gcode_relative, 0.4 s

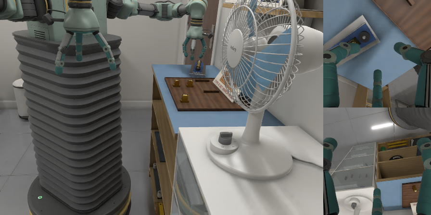R 384 -239 199, 0 0 -100, 0 100 0, 142, tips 0 -82 147, 71 41 147, -71 41 147. L 375 471 109, 0 0 -100, 36 -93 0, 67, tips 0 42 146, 35 -22 146, -36 -20 146. Base. Camera 950 -710 391, -49 77 -41, 83 55 5

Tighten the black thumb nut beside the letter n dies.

T1 G91 G1 X-0.1 Y-0.3 Z0.0
T2 G91 G1 X-22.1 Y-29.0 Z26.5 A0.1 B-0.1 C0.3 S69.3
